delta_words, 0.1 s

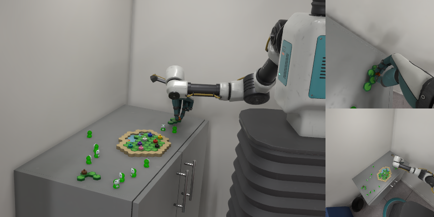R 109 570 1678, 0 100 0, 45 0 89, 8, tips 15 36 125, 24 57 125, 7 61 126, -10 40 61, -21 39 55. Base. Camera 607, 2 31 95, 100 -7 0

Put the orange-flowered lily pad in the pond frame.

R left 20 up 21 near 11 ccw 14 close 8t501512496i499495499m500492497r500500497l500500498 B500500500
